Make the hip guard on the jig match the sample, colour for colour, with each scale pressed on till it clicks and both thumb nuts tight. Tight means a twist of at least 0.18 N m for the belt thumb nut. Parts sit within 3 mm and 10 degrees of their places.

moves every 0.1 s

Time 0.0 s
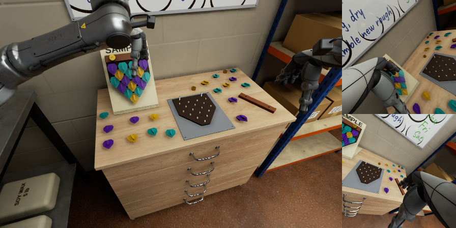C544 R577569340500600500508500600104t509490633i525612635m507613635r489613631e646551275 L471571381500600500493500400104t509510633i525388635m506387635r489387631e392554324

R499499499 L499499499
R499497499 L499496499
R500490499e499492501 L499490499e502492500
R500482499e500483501 L500482499e501484501
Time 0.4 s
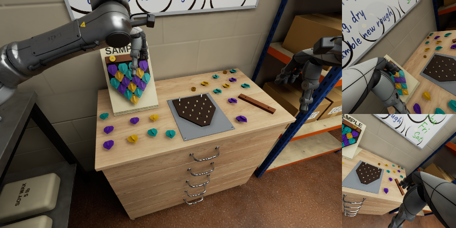C544 R577569340500600500508500600104t509490633i525612635m507613635r489613631e646553275 L471571381500600500493500400104t509510633i525388635m506387635r489387631e392555324

R499476498e499479502 L500476498e502479501
R499473498e498478504 L499473498e502477501
R499475499e499479503 L499475499e501478501
R499477499e499479502 L499477499e501479501
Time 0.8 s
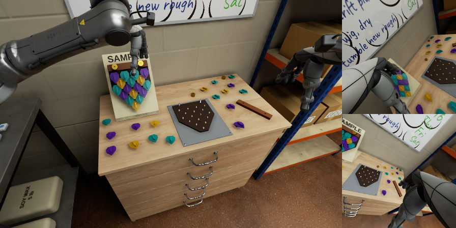C544 R577568340500600500508500600104t509490633i525612635m507613635r489613631e646552276 L472570381500600500493500400104t509510633i525388635m506387635r489387631e393554324

R499480499e499482502 L499481499e501482501
R499482499e499484502 L499483499e501484501
R499488499e500488501 L499488499e500488500
Re500493500 Le500492500
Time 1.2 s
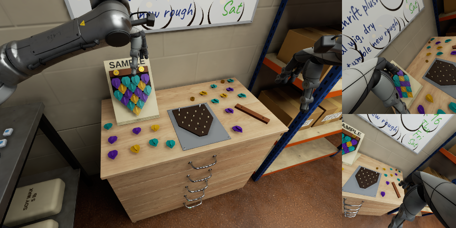C544 R577569340500600500508500600104t509490633i525612635m507613635r489613631e646552276 L471571381500600500493500400104t509510633i525388635m506387635r489387631e393554324

hold
R500499499
hold
hold
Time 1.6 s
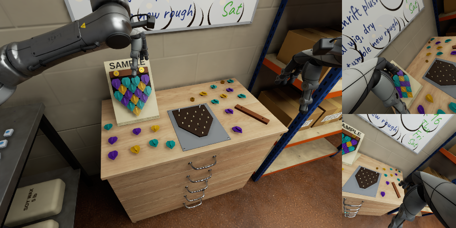C544 R577569340500600500508500600104t509490633i525612635m507613635r489613631e646551275 L471571381500600500493500400104t509510633i525388635m506387635r489387631e392553324

B501499501
B504494507
B510485517
B517476527
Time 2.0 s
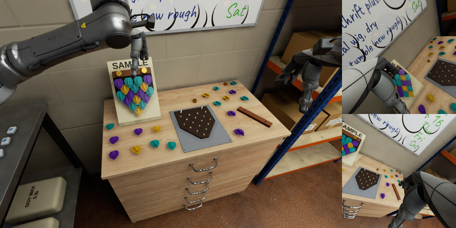C544 R578569341500600500508500600104t509490633i525612635m507613635r489613631e646551274 L472571382500600500493500400104t509510633i525388635m506387635r489387631e393553325

B523468536
B528461544
B533455551
B536452556
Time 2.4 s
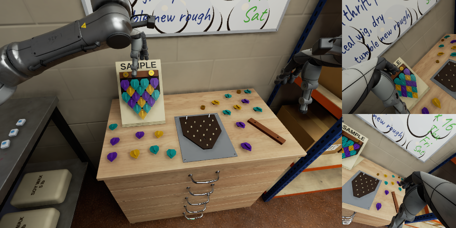C544 R577569341500600500508500600104t509490633i525612635m507613635r489613631e644551271 L471571382500600500493500400104t509510633i525388635m506387635r489387631e392554325

B538450559
L499499499 B539448560
B539448559
B537451557
